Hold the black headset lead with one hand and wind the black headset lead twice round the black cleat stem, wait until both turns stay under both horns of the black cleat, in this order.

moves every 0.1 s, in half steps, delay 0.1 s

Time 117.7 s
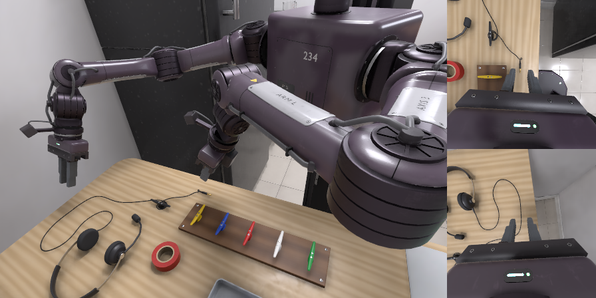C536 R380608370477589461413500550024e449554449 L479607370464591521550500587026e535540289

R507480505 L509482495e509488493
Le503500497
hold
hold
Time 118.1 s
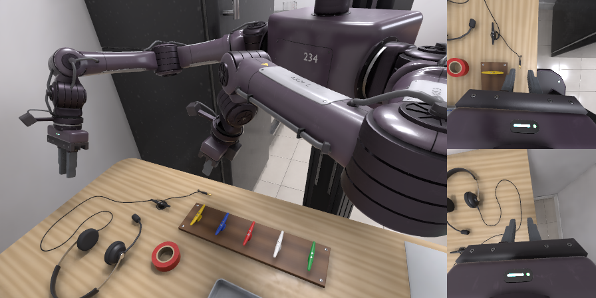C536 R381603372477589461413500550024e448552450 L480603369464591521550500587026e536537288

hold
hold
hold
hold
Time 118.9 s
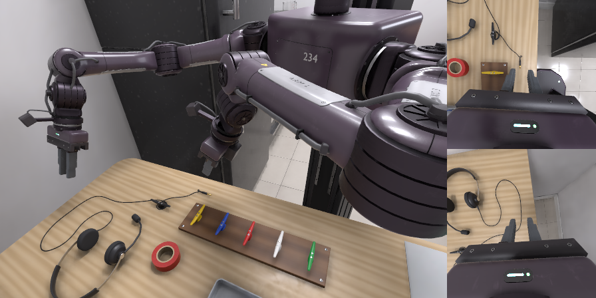C536 R381603372478589461413500550024e448552450 L480603369464591521550500586026e536537288

hold
hold
hold
hold
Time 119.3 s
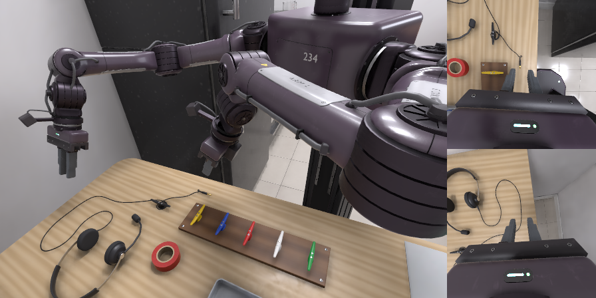C536 R381603372478589461413500550024e448552450 L480603369464591521550500586026e536537288

hold
hold
hold
hold
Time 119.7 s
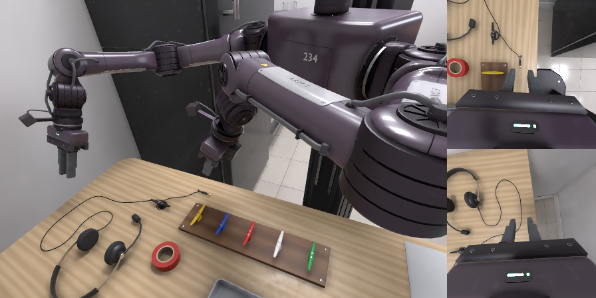C536 R381603372478589461413500550024e448552450 L480603369464591521550500586026e536537288

hold
hold
hold
hold
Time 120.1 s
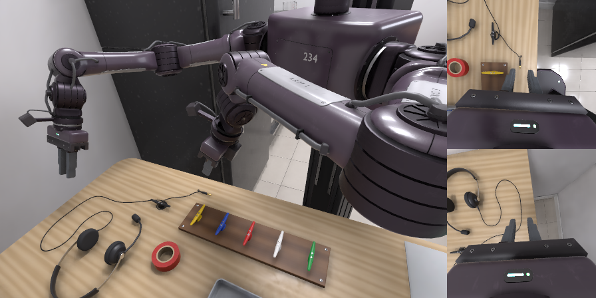C536 R381603372478589461413500550024e448552450 L480603369464591521550500586026e536537288

hold
hold
hold
hold
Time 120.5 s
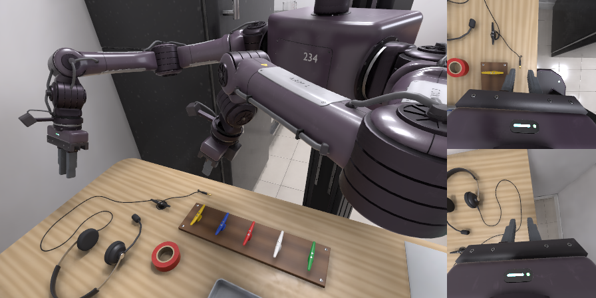C536 R381603372478589461413500550024e448552450 L480603369464591521550500586026e536537288

hold
hold
hold
hold
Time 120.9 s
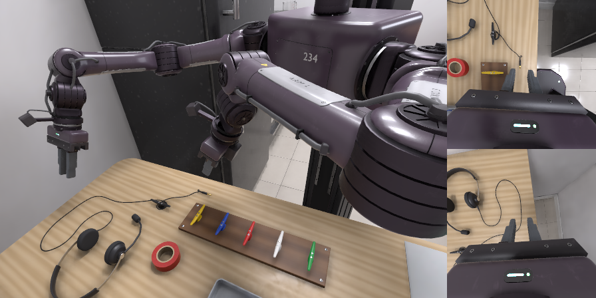C536 R381603372478589461413500550024e448552450 L480603369464591521550500586026e536537288

hold
hold
hold
hold
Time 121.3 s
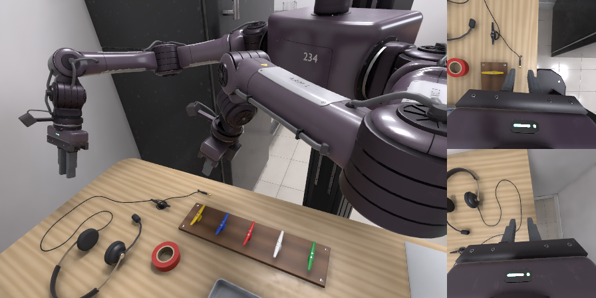C536 R381603372478589461413500550024e448552450 L480603369464591521550500586026e536537288

hold
hold
hold
hold
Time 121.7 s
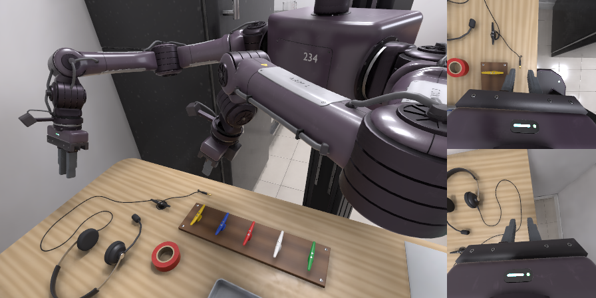C536 R381603372478589461413500550024e448552450 L480603369464591521550500586026e536537288

done
